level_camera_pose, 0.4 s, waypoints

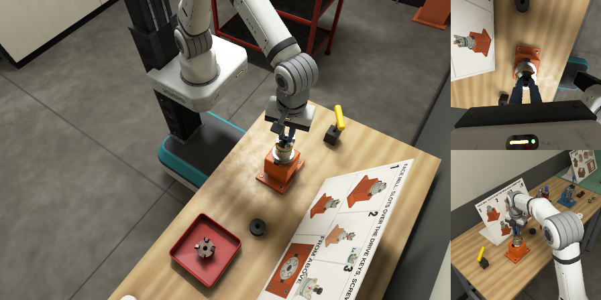R 112 668 462, 0 100 0, -93 0 38, 13. Base. Camera 864, -7 84 54, 100 8 0
R528667365500600500407500538013 B500500500

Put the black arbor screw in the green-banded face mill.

R528667365500600500407500538023
